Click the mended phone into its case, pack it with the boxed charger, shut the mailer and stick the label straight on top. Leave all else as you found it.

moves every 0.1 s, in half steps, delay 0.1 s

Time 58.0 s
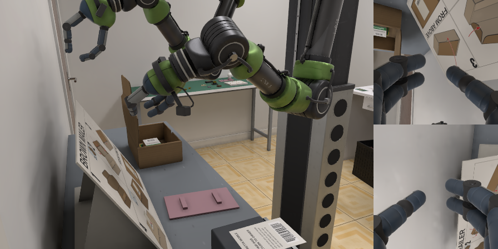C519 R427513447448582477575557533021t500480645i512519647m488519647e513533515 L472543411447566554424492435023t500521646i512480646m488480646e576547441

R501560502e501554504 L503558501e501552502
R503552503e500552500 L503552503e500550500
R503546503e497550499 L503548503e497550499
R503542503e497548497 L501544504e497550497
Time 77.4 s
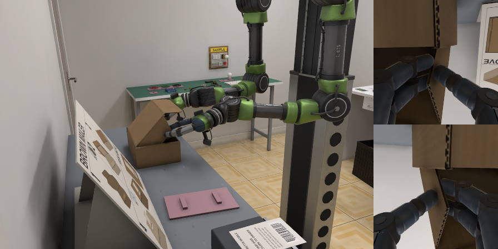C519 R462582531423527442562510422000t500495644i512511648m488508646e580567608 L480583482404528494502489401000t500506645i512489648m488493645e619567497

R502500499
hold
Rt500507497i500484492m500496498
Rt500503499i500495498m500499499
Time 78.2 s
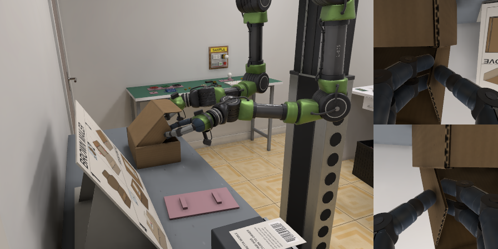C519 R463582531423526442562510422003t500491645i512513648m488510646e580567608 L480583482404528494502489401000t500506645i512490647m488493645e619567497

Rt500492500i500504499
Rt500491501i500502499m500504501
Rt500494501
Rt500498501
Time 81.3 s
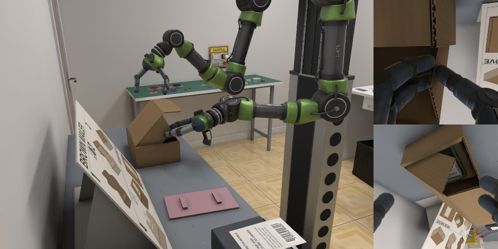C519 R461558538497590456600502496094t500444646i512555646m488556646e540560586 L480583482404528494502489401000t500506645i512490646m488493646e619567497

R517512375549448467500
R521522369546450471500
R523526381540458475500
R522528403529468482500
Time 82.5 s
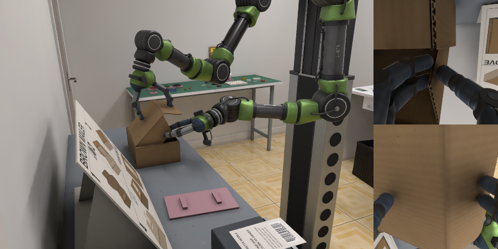C519 R468569506532595502589469532094t500444646i512555646m488556646e526545562 L480584482404529495502488401003t500509645i512488646m488490646e620567497

R501500502i500501501 Lt500508500i500498500
Lt500505500m500498501
R501500502498500501500 L505498502t500501500m500498501
R501504502 L516498502
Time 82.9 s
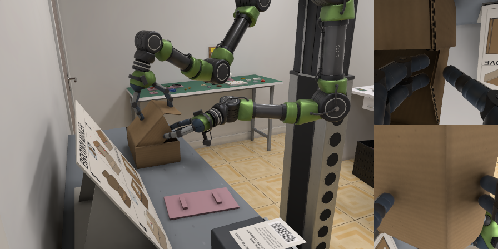C519 R468569506532595503589469532095t500444646i512556647m488556646e526545562 L480584482404529495502488401015t500517645i512485646m488485646e619567497

R501508504i500499500 L529496503t500504500i500495500m500495500
R503514503497500503500 L547494499
R506518504497500508500 L560490489
R506522504496500510500 L565488463
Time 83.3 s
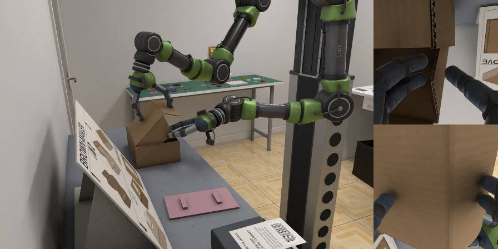C519 R468570506531595501590470533095t500444646i512556647m488556646e528546563 L485583482404529495502488401022t500520645i512481646m488481647e626566497

R503524503494498513500 L563486436502500499500
R501524502495500515500i500498500 L549486412507498501500
R498524501494500513500 L536490395514494503500
R494522500496500510500 L517492375531486507500
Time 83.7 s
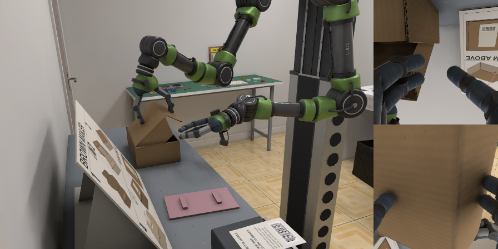C519 R468574506524597499592477533096t500444646i512557646m488556646e531550565 L495581471404529495502491400024t500521645i512480646m488480647e634565501

R491522499497500508500i500496500 L506496358547478509500
R488520498 L510496347558472511500
R488518496500500504500i500495501 L526498345563470511500
R488516496m500498501 L552500350567468512500
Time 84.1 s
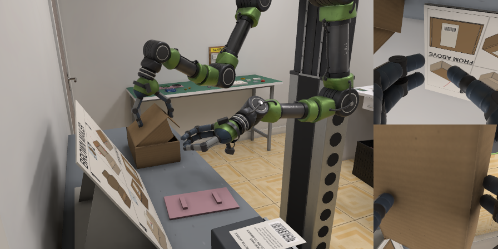C519 R467577506520598497592482534097t500443646i512558646m488557646e532550566 L497581450404526492512514402024t500521645i512480646m488480647e628566505

R488514496500500500500i500494501 L572500357567468512500
R486514497501500497500i500493501m500497501 L588498366567468512500
R486512497i500492501m500496501 L598496373565470513500
R488512496m500495501 L605496380565470513500
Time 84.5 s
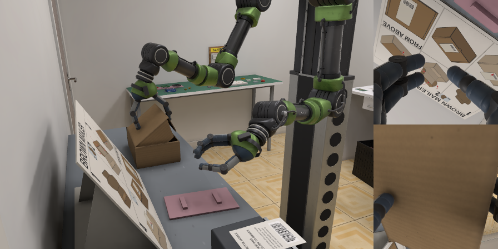C519 R465579505520598497592482534097t500444646i512559646m488558646e532550566 L508581424404524484527552419024t500521645i512480646m488480647e619567505

R490512497i500491502 L610498383563470511500
R493514499499500503500i500491501 L614498386563472511500
R498514501497500508500t500499499i500491501m500495500 L615498385563472511500
R503516501496500512500i500491501 L614496386563472511500
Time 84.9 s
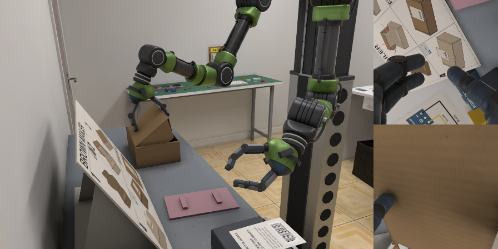C519 R463581504519598497592483534096t500444646i512557646m488557647e531549566 L529581400406525476533583455024t500521645i512480646m488480647e611567497

R506516504495500515500m500495500 L611498384562472510500
R506516504493500516500 L598498390559474509500
R509518505493500516500t500500501 L583496400552476507500
R509518505493500516500t500501501m500498501 L558496425539482506500
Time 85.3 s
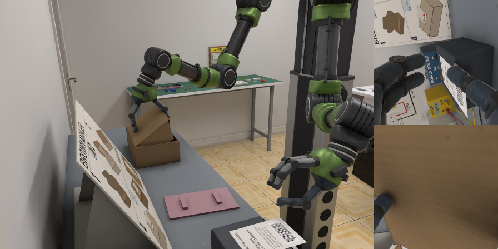C519 R463583504510599494594492534094t500442644i512554647m488554646e536553569 L547581380409528471532595493024t500521645i512480646m488480647e608565478

R510518504493500516500 L538496450526488505500
R511518506495500515500i500495501 L518498475513494501500
R511518506496500510500t500500501i500498501m500502500 L507498491506496500500
R511516506t500500501i500499501m500503500
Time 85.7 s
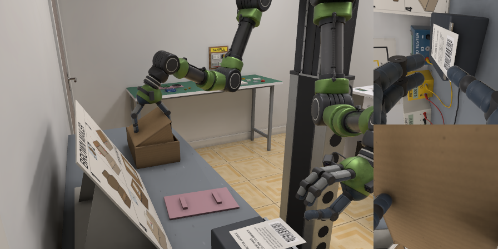C519 R464584505501600491594502534095t500441645i512553647m488553647e541556572 L554581371410530469529595509024t500521645i512480646m488480647e608564471

R509514505501500497500t500499501i500502500m500505500
R510512504t500499501i500502500m500505500
R511512506t500499501i500504500m500506499
R511512506501498493500t500499501i500503500
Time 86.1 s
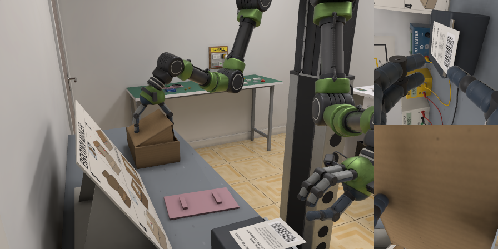C519 R465585505498599489594505534104t500437645i512558647m488559647e543558573 L554581371410531468529595511024t500521645i512480646m488480647e608563471

R511512506503498492500t500498502i500504501m500505500
R511510506504498488500i500504500m500504500
R511508506507500484500t500499501i500505499m500504500
R509510505508500482500t500499501i500504499m500503500
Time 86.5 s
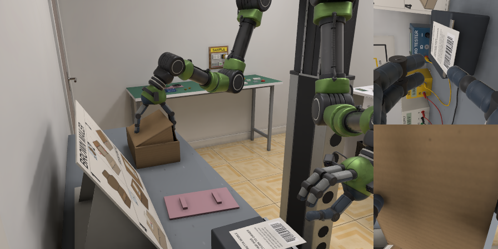C519 R467585506500599490594503534117t500430645i512564647m488565647e543558573 L554581371410531468529595511024t500521645i512480646m488480647e608563471

R509510505509500479500
R506514504508500477500t500503502
R506518504509500475500t500505502
R506520504508500477500t500507502
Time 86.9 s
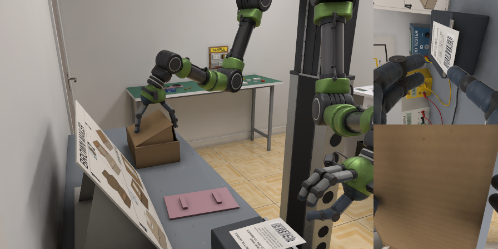C519 R468584506506600492594497534124t500426645i512568646m488568647e541557572 L554581371410531468529595511024t500521645i512480646m488480647e608563471

R504514505t500507502
Rt500507502
hold
Rt500508502
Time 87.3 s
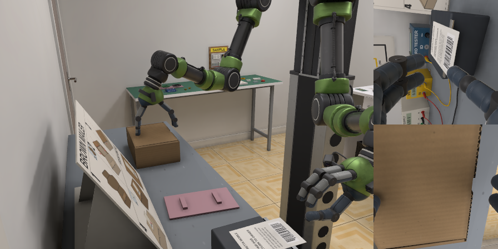C519 R468585506513599494594490534123t500428645i512568646m488568647e539555570 L554581371410531468529595511024t500521645i512480646m488480647e608563471

R506508504t500509503
R504498505 L499506503499500507500
R504484505t500510502i500495500m500496500 L496518501495500515500
R501462508499500492500t500508501i500494500m500495500 L494534502490500528500
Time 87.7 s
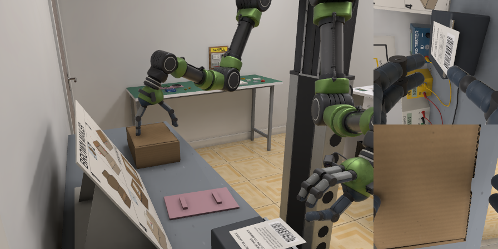C519 R468585506513599495593489534121t500429645i512568646m488568647e539555570 L553581371410529468527596510024t500521645i512480646m488480647e608564471

R493446516493504492500m500495500 L493546503485500538500
R476452538476514488500t500503499i500495500m500495500 L490546502486498540500
R461474563461526483500t500503499i500495500m500495500 L485540500487498533500
R448494581448534478500t500504500i500495500m500495500 L479524496491498521500
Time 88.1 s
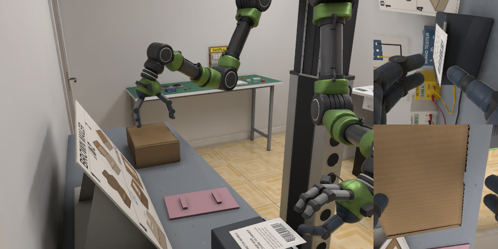C519 R465578511519597483595486529104t500438646i512559646m488560647e535555573 L551589370406505467505600502024t500521645i512480646m488480647e609565475

R442500588441536476500t500505500i500495500m500495500 L473512496496498510500t500496500i500504500m500504500
R444502585442536478500t500505500i500494500m500495500 L474502493t500495500i500505500m500505500
R451502576449532480500t500505500i500494500m500495500 L476500494t500495500m500505500
R463502558462524485500t500505500i500494500m500495500 Lt500495500i500505500m500505500
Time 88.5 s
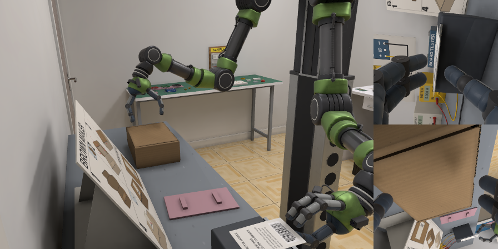C519 R457578523524584451597481516094t500443645i512554646m488555647e535557584 L547591369406500466500600500017t500518645i512483647m488484647e609564474

R477500539473516491500t500505500i500494500m500495500 L495500498t500495500i500505500m500505500
R489498522485510495500t500505500i500494500m500495500 Lt500495500i500505500m500505500
Rt500505500i500494500m500495500 Lt500495500i500505500m500505500
R500498504t500505500i500495500m500495500 L501498502t500495500i500505500m500505500
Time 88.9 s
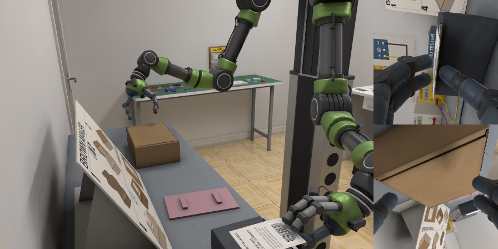C519 R452577529523574437597477509080t500450645i512546646m488549646e535559590 L545591369406500466500600500005t500511645i512489647m488490647e608564473

Rt500505500i500495500m500495500 Lt500495500i500505500m500505500
Rt500505500i500495500m500495500 Lt500495500i500505500m500505500
Rt500505500i500495500m500495500 Lt500496498i500503498m500504498
Rt500505500i500495500m500495500 Lt500488493i500509495m500510495
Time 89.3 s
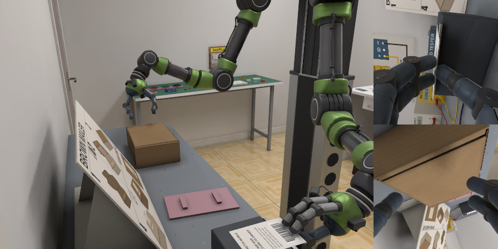C519 R452577529523574437597477509069t500456645i512540646m488543646e535559590 L545591369406500466500600500000t500508646i512493647m488493647e608564473

Rt500505500i500495500m500495500 Lt500480488i500515492m500516492
Rt500505500i500495500m500495500 Lt500479488i500516492m500517491
Rt500505500i500495500m500495500 Li500516492m500517491
Rt500505500i500495500m500495500
